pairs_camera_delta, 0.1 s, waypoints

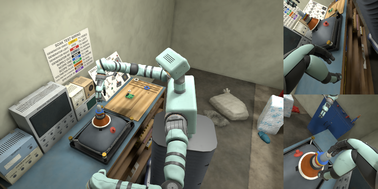R -247 19 1178, 5 78 62, -29 61 -74, 50, tips 13 8 105, 20 71 105, 5 71 105. L -182 430 920, 0 77 63, 22 62 -76, 36, tips 13 -15 104, 20 -63 106, 6 -64 105. Base. Camera 1868, 0 -78 -63

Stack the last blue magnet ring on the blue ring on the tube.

R: position x=+27 y=-27 z=+40 rotation rx=+0.0 ry=-0.2 rz=-0.5 grip=+1 thumb thumb_x=+0 thumb_y=+0 thumb_z=+0 index index_x=+0 index_y=+0 index_z=+0 middle middle_x=+0 middle_y=+0 middle_z=+0 | L: position x=+0 y=-1 z=+1 rotation rx=-0.1 ry=+0.1 rz=+0.1 thumb thumb_x=+0 thumb_y=+0 thumb_z=+0 index index_x=+0 index_y=+0 index_z=+0 middle middle_x=+0 middle_y=+0 middle_z=+0 | base forward=+0 left=+0 turn_left=+0.0
